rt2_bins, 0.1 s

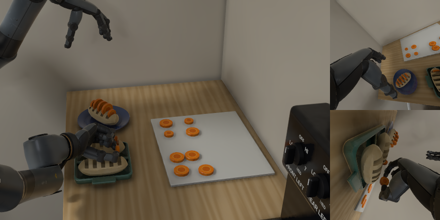R 460 -233 972, 83 -40 -38, 45 89 4, 13, tips 17 25 108, 26 65 109, 6 45 67, -13 41 60. L 505 6 1187, 0 0 -100, -100 0 0, 96, tips 17 13 122, 29 -106 123, 6 -107 125, -18 -107 121. Base. Camera 26 -1090 1637, 48 72 -50, 83 -56 0

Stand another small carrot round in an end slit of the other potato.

0 130 128 126 128 126 126 227 128 128 128 128 128 128 128 128 128 128 128 128 128 128 128 128 128 128 0 128 128 128 128 128 128 128 128 128 128 128 128 128 128 128
